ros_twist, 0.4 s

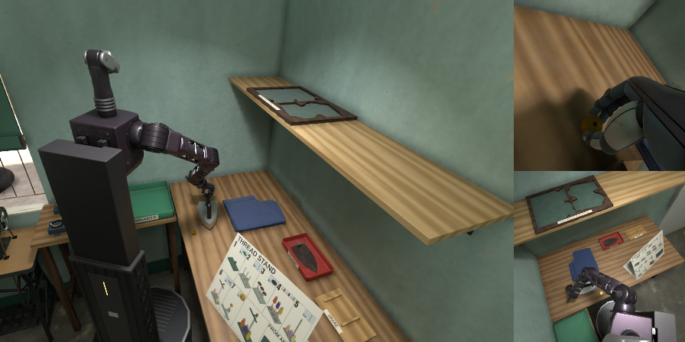R 500 -208 35, 0 0 -100, 84 -54 0, 18, tips 13 23 104, 20 55 105, 5 53 105, -8 33 50, -18 34 44. Base. Camera -804 -671 1048, 85 12 -51, 19 -98 8

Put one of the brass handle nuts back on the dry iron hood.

twist: {linear: {x: -0.016, y: -0.008, z: 0.064}, angular: {x: 0.01, y: 0.00, z: 1.45}}
gripper: {position: 0.004}
thumb: {thumb_x: 0.000, thumb_y: 0.003, thumb_z: -0.002}
index: {index_x: -0.001, index_y: -0.005, index_z: -0.003}
middle: {middle_x: 0.000, middle_y: 0.000, middle_z: 0.000}
ring: {ring_x: 0.000, ring_y: 0.003, ring_z: -0.002}
little: {little_x: -0.001, little_y: 0.004, little_z: 0.000}
cmd_vel: {linear: {x: 0.000, y: 0.000}, angular: {z: 0.000}}
